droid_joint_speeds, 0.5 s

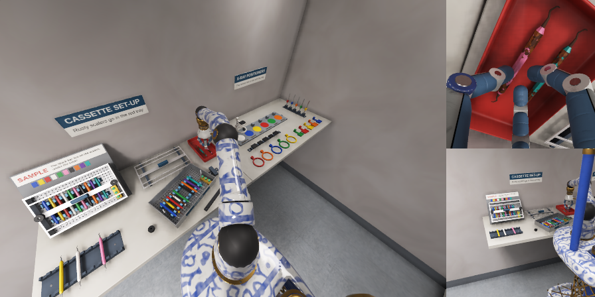R joints 37 67 31 48 -30 70 -101, 634 -270 42, 1 0 -100, 3 100 0, 19, tips 0 -18 147, 15 9 146, -15 9 147. Torso joints 556. Base. Camera 3 99 733, 55 -45 -71, -64 -77 0

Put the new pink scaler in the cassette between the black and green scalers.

[0.03, -0.47, 0.14, 0.76, 0.00, -0.18, 0.40, 0.87, 0.000, 0.000, 0.000, 0.000, 0.000, 0.000, 0.000, 0.000, 0.000, -0.002, 0.000, 0.000, 0.000]
